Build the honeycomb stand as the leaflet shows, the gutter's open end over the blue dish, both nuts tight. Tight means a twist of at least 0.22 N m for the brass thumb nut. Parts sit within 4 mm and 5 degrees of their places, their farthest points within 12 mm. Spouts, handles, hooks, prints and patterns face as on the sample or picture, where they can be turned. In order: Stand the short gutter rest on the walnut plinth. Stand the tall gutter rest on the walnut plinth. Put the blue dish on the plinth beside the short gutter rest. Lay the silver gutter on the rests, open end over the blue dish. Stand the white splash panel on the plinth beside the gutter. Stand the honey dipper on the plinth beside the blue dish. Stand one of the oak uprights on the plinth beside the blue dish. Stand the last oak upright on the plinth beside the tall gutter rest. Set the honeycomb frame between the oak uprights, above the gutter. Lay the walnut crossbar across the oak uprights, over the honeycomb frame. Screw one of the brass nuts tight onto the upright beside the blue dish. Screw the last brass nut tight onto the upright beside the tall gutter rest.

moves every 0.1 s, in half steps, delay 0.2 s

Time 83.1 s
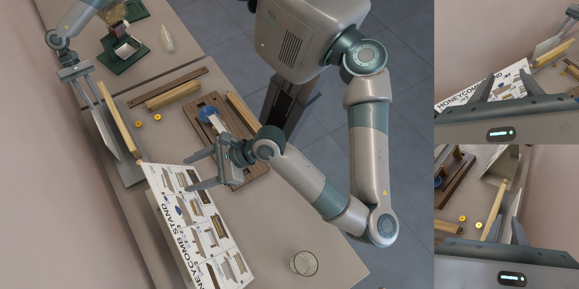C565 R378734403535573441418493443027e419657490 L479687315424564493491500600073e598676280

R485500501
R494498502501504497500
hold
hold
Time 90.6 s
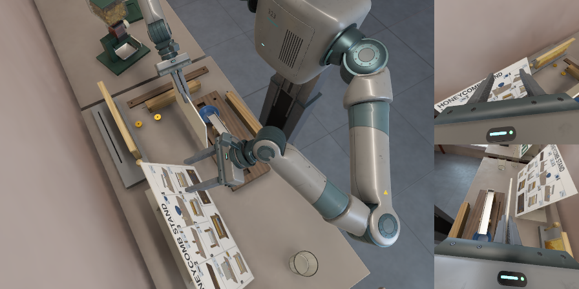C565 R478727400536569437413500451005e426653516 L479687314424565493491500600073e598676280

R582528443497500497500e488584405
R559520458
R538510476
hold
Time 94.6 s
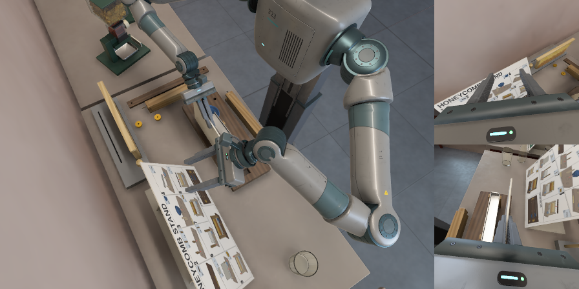C565 R496745386535571439413500450005e424676494 L479687314424564493491500600073e599676280

R501514504
R501496502500500500500
R501496502503500501500
hold
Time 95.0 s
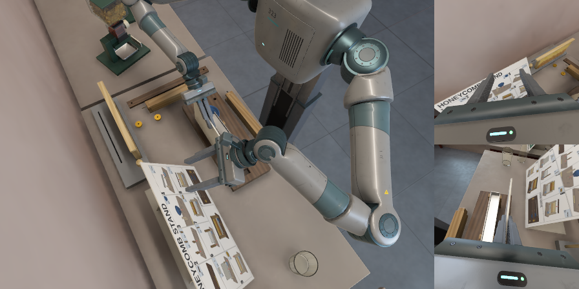C565 R497746386535571438413499450005e424677494 L479687314424564493491500600073e599676280

hold
hold
R503498503501500502500
R503500501501500502512
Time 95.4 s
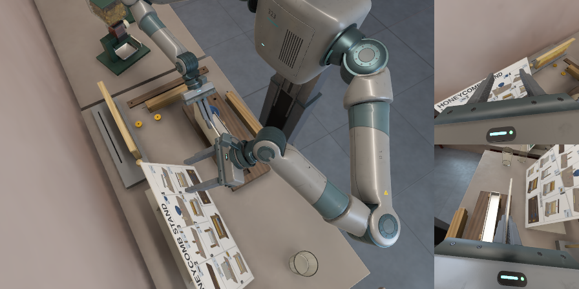C565 R496745386535571439413500450005e424677494 L479687314424564493491500600073e599676280

hold
R501500502
R498492505
R494480513
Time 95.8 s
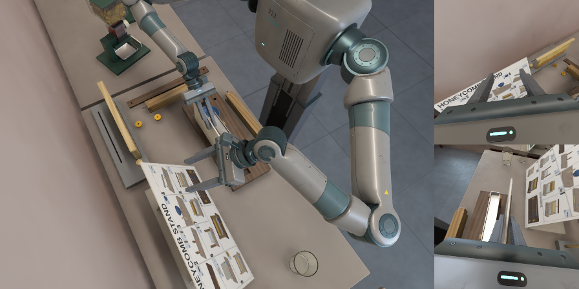C565 R496746386534571439413499450017e424677494 L479687314424564493491500600073e599676280

R488460526
R482440538
R480438541e494432549
R483444536
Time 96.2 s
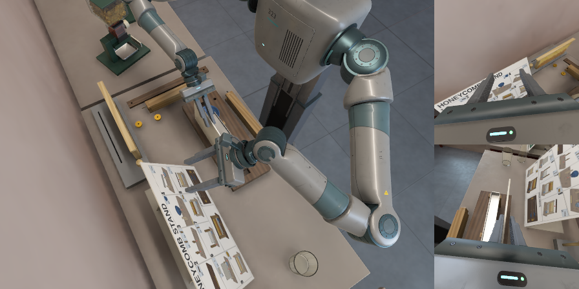C565 R495741389534571439413499450017e424673498 L479687314424564493491500600073e599676280

R490464525
hold
R499492504
hold
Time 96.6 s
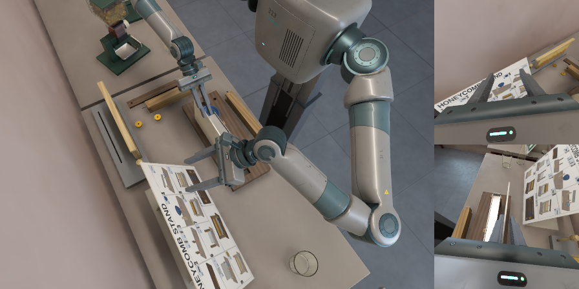C565 R492734394534571439413499450017e424665504 L479687314424564493491500600073e599676280

hold
hold
R492496496 L503488503
R480492490 L503474501
R454486478 L501450502
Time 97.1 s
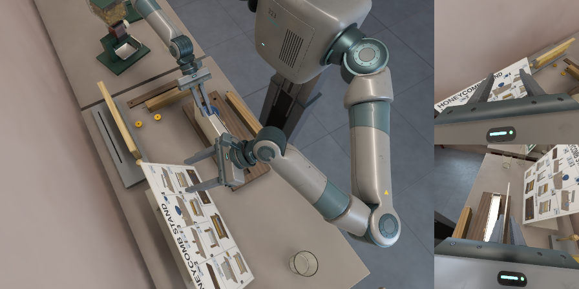C565 R492733394534571439413499450017e423665504 L479687314424564493491500600073e599676280

R431480467 L501428502
R407478454501500497500e485428476 L501404502
R391476445499500498534 L503390501
R379478439 L503378501
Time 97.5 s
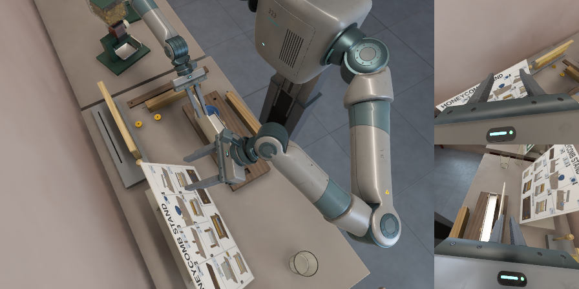C565 R486732391534571439413499450017e423661503 L479681314424564493491500600073e597672279

R374484436 L503374501
R372490437500502500500 L503372503
R374494436 L503374501e464422496
R374500438 L503384503e466424499
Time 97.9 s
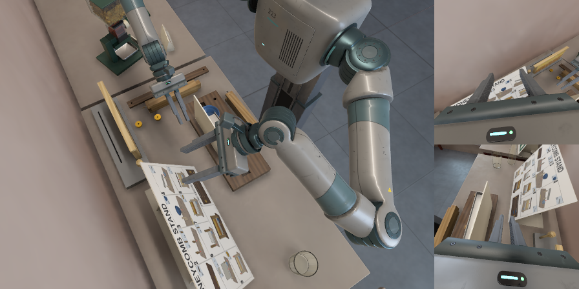C565 R467729382535571439414500450017e421650499 L479663314424564493491500600073e591662278

R379508439 L501396502e472434499
R386526443 L503420503
R394546446 L503444501
R405570453 L503466501
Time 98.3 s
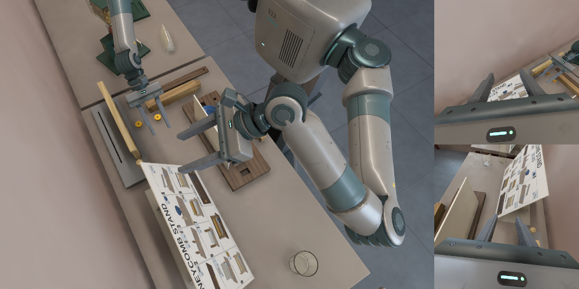C565 R444730371535571439413501450051e419654491 L479642314424565493491500600073e585647277

R413588457500500500500e506574432
R423594463e508570433
R436588468500502500500
R452570477
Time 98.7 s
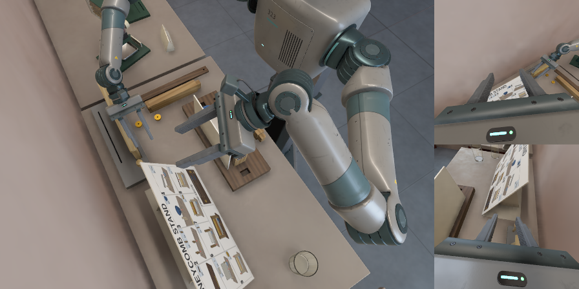C565 R428741363536571440414501450051e420664481 L479637314424565493491500600073e584644278

R467548484
R483526493
R493512498
hold
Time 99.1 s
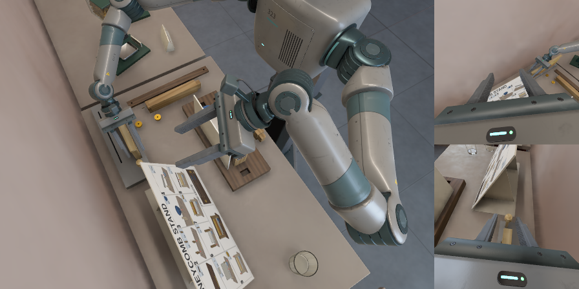C565 R420752359536571439413502450051e421672475 L479637314424564493491500600073e584644278

hold
hold
R505506496
R509514488
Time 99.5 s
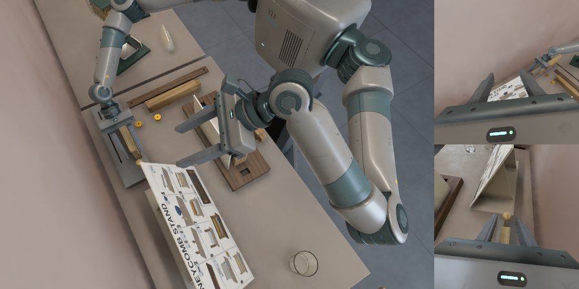C565 R419753359535571439413501451051e421672475 L479637314424564493491500600073e584644278

R514528480
R518540472
R519546470
R519546470
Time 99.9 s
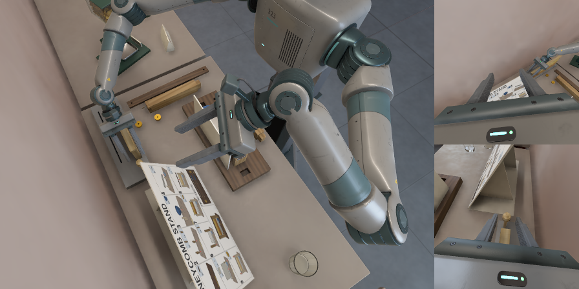C565 R421757356536571439413501450051e422675472 L479637314424564493491500600073e584644278

R517536477
R513526483
hold
hold
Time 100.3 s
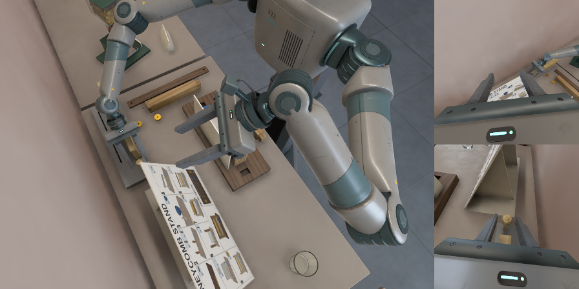C565 R423764351536571439413501450051e423679467 L479637314424564493491500600073e584644278

hold
R503498501500500500472
hold
hold
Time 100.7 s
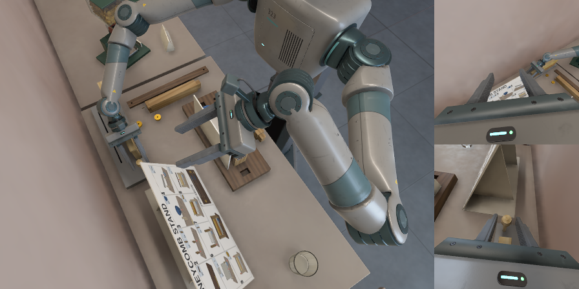C565 R424764351535571439413501451039e424680466 L479637314424564493491500600073e584644278

hold
hold
R503498501500500500495
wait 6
R503492501
R503486501
R501472502
R501460504
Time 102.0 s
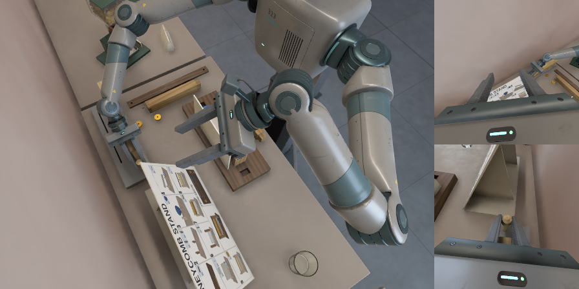C565 R424764351535571439413501451027e423679466 L479637314424564493491500600073e584644278

R502448506
R507442513499500498500
R513442531499498496500
R523444553497498492500e490470555
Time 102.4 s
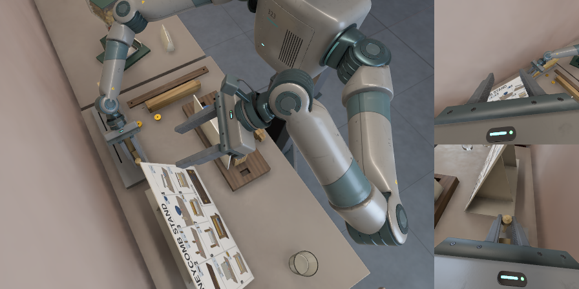C565 R424758351535571439413501451027e422675468 L479637314424564493491500600073e584644278

R531450582498496488500
R542456606497496484500
R548458623496496482500
R550460631495496480500
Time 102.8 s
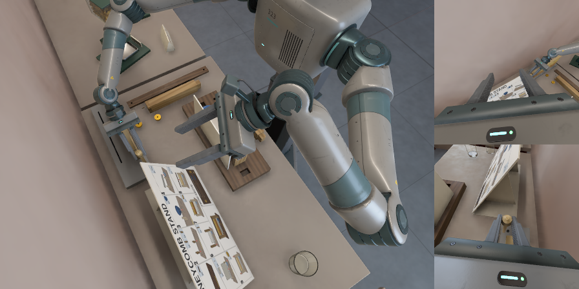C565 R427750360539569439414504450027e421670480 L479637314424564493491500600073e584644278

R551462633495498480500
R554464634495498480500
R553462632493498481500e533486624
R554462634493500481500e539480622
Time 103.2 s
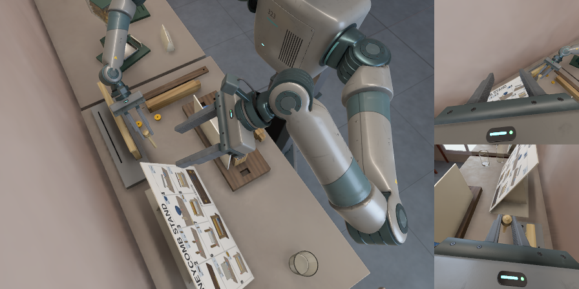C565 R435744380546563438415511449027e424669502 L479637314424564493491500600073e584644278

R551460633491502482500
R551462633493504486500
R549464631495504493500
R549466631499502503500
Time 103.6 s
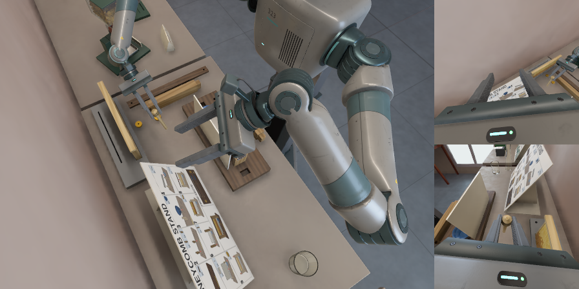C565 R443738402551556435416517449027e431665523 L479637314424564493491500600073e584644278

R548468629501500510500
R554474627503496514500
R565488613503494516500
R578506595506492517500
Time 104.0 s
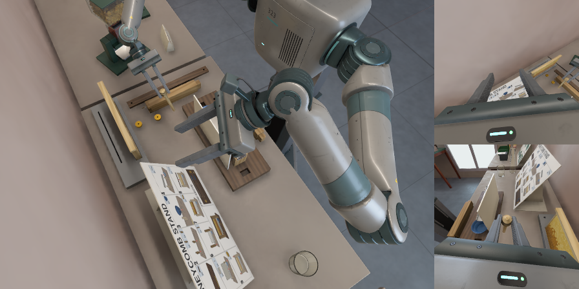C565 R450733423549556433415516450027e443656543 L479637315424564493491500600073e584644278

R597528572505490515500
R610542552505490515500
R620554540505488515500
R626560534505488515500
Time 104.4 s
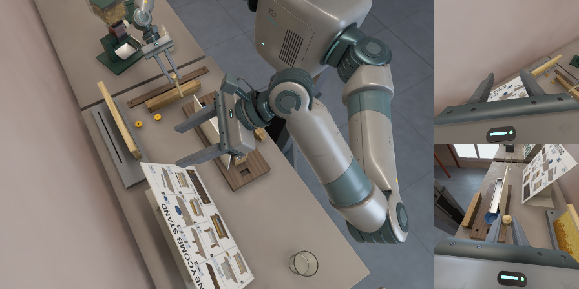C565 R462735438546562437416509447027e451650552 L479637315424564493491500600073e584644278

R628562531505486513500
R628562531504486511500
R621556529503486509500
R609550525501488510500
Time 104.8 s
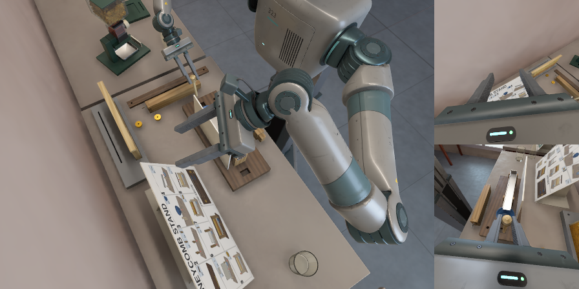C565 R482745443545568442419504442027e452652553 L479637314424564493491500600073e584644278

R583536519501490508500
R560524513
R534512507
R518506502501498502500
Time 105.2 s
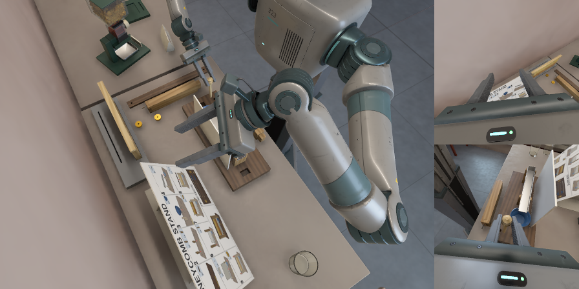C565 R498753447545570445422501437027e450657551 L479637314424564493491500600073e584644278

hold
hold
hold
R503498501
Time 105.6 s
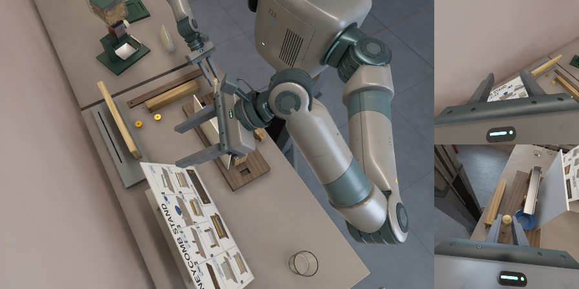C565 R501754447545571446423500436027e450658550 L479637314424564493491500600073e584644278

R503500501
R504504499
R506510498
R507512495
R508512497
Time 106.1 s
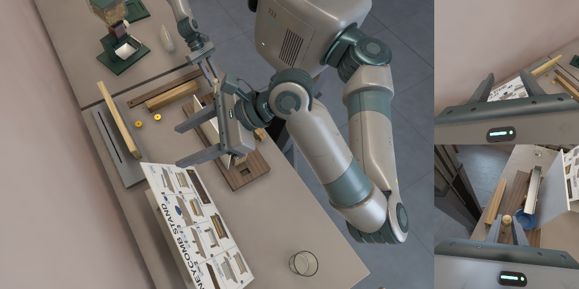C565 R501755447545571446423500436027e449658550 L479637314424564493491500600073e584644278

R504514499
R503514501
R503514501
R503514501e490506489
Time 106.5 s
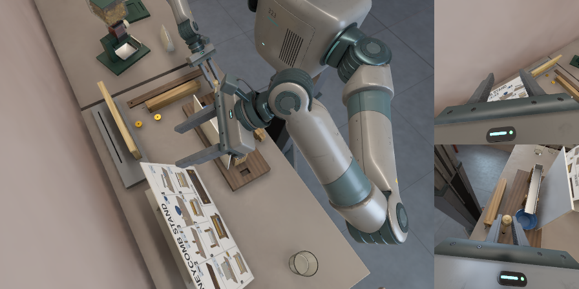C565 R501757447545571446423500436027e449660549 L479637314424564493491500600073e584644278

R504514499
R504514499
R504514499
R504514499
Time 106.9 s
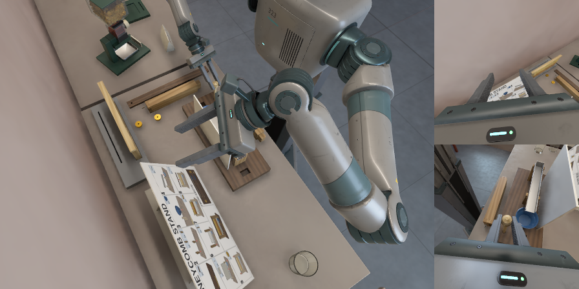C565 R501760447545571446423500436027e448661547 L479637314424564493491500600073e584644278

R504514501
R503514501
R503514501
R502514499
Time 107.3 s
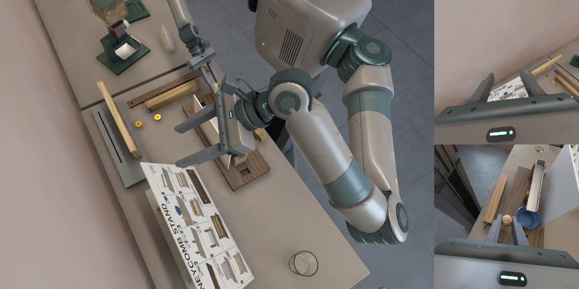C565 R502762447545571446423500436027e447663546 L479637314424564493491500600073e584644278

R504514499
R502514499
R503498501
hold
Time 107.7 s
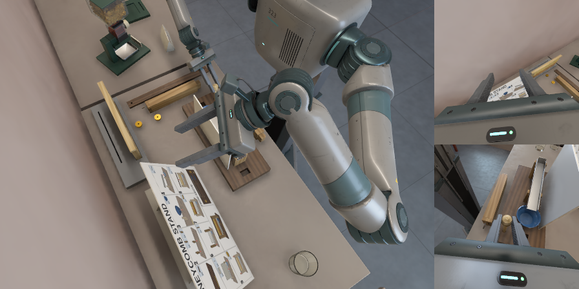C565 R502764447545571446423500436027e446664545 L479637314424564493491500600073e584644278

hold
hold
hold
hold
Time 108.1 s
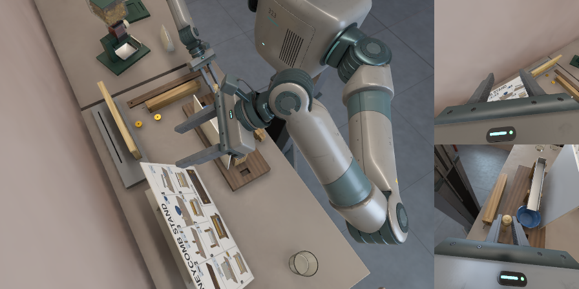C565 R501764447545571446423500436027e446664546 L479637314424564493491500600073e584644278

R502498499500500500512
hold
hold
R499494504
R497484510
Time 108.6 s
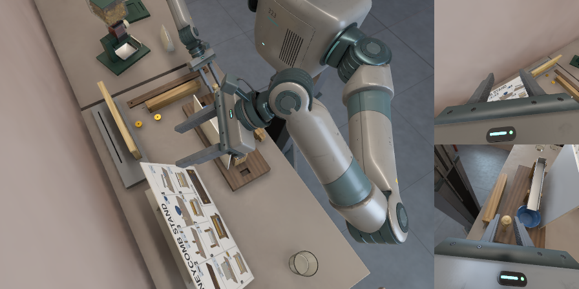C565 R501764447545571446423500436039e446664546 L479637314424564493491500600073e584644278

R490468519
R481450526
R478446529
R483452525
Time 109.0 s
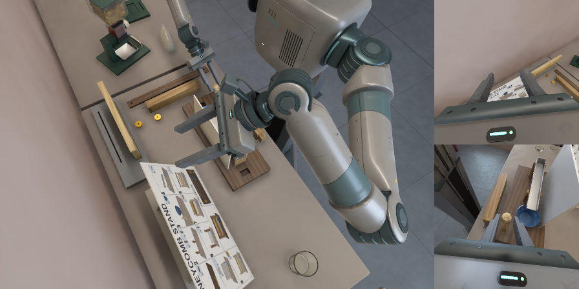C565 R500762448545571446423501436039e447661547 L479637314424564493491500600073e584644278

R491468516
R496482508
hold
hold
